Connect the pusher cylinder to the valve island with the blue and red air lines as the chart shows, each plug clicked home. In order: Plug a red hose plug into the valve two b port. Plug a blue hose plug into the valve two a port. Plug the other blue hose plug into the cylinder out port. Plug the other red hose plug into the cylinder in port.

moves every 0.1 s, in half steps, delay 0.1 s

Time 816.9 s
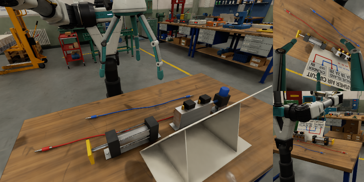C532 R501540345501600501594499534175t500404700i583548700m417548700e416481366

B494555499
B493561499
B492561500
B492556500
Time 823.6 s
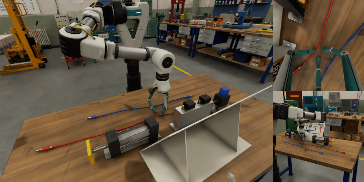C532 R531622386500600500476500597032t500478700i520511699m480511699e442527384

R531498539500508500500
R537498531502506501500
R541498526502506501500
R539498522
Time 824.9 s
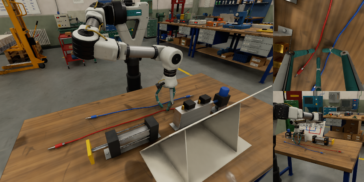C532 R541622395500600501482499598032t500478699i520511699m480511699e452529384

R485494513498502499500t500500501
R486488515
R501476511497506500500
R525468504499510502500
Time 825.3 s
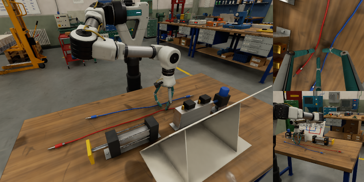C532 R539621396500600500483500599032t500477700i520511699m480511699e450529384

R553466500500512500500
R570470498500514500500
R580480498500514500500
R582488498500512500500
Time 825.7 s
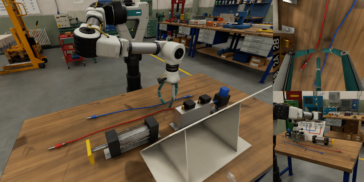C532 R547616396500600500491500600032t500478700i520511699m480511699e460527384

R572496498500508500500
R557498498500506500500
R533498500
hold
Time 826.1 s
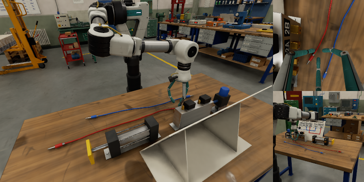C532 R559615395500600500496500600032t500478700i520511699m480511699e470528386

hold
hold
R504500501
R512502501500502500500
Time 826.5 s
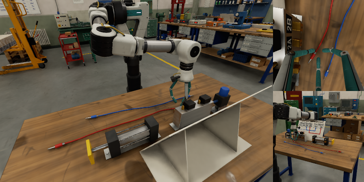C532 R560615395500600500496500600032t500478700i520511699m480511699e470528386

R518510499500504500500
R521516499e521504506
R518526499498504499500
R516528499
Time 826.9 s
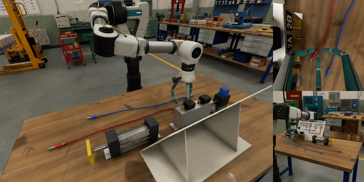C532 R563617394500600500498500600032t500478700i520511699m480511699e473529387

R509526502
R503518502
R502510501
hold
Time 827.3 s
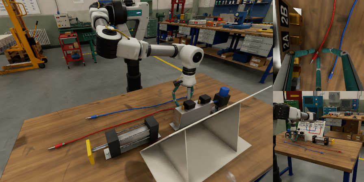C532 R564621394500600500499500600032t500478700i520511699m480511699e474531388

hold
hold
R502498504t500504500i498499500m502499500
R502500504500500503500t500506500i496498500m504498500
Rt500506500i496498500m504498500
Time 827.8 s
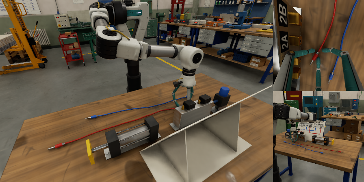C532 R564622394501600500499500600029t500480700i519511699m481510699e474531388

Rt500506500i496498500m504498500
Rt500506500i496498500m504498500
Rt500502499i496498500m504498500
Rt500500499i496497500m500499500
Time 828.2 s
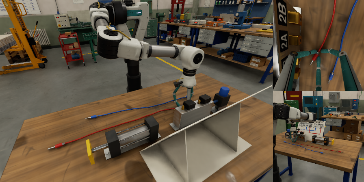C532 R564622394499600500499500600018t500487700i513508699m485509700e475531389

Ri496497500
Ri496497500
Ri496498500
Ri496498500
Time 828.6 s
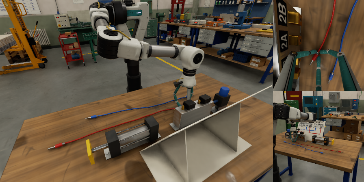C532 R564622394499600500499500600015t500486699i509505700m485509700e475531389

Ri495497500
Ri495497500
Ri495497499
Rt500508497i490494495m510494496
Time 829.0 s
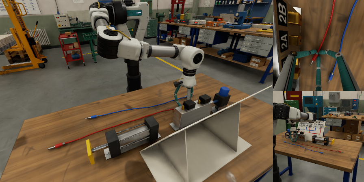C532 R564622394499600500499500600013t500485699i505503700m485509700e475531389

Rt500525490i470482482m531482485
Rt500539481i454473467m547473471
Rt500540480i453471465m542475472
Rt500532485i461476474m532481481
